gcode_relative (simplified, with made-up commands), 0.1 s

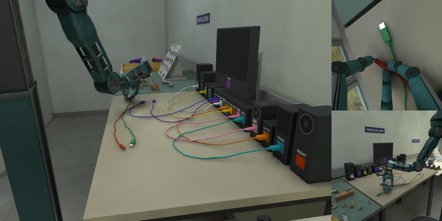R 349 398 870, -16 41 -90, 32 -84 -44, 23, tips 0 -39 152, 9 5 155, -9 5 155. Base. Camera 42 -922 1210, 36 88 -30, 92 -38 -3

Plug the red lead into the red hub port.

G91 G1 X0.2 Y-0.6 Z-0.1 A3.3 B1.3 C0.1 S8.0
